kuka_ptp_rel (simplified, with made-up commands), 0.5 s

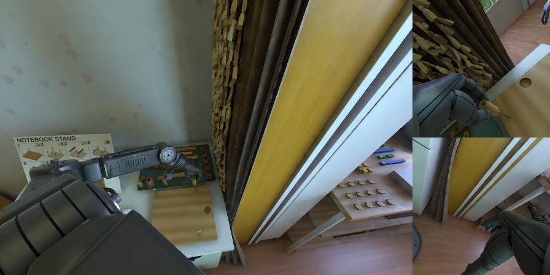R joints -25 38 -33 86 -10 -16 43, 222 -260 655, -9 -3 -100, 95 29 -10, 81, tips 13 -10 103, 18 89 104, 3 90 105, -11 90 102, -24 88 86. L joints -7 62 -18 104 78 -43 -38, 402 317 882, 0 -1 -100, -68 73 0, 10, tips 13 -28 104, 21 -51 105, 5 -49 105, -9 -36 47, -18 -35 43. Torso joints 845. Base. Head 35 45. Camera 118 48 1518, 58 41 -70, 58 -81 0

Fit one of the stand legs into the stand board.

L: PTP_REL {A1 1.29, A2 -4.11, A3 -1.92, A4 -5.64, A5 1.56, A6 0.86, A7 -5.95}
L: GRIP(0.0)
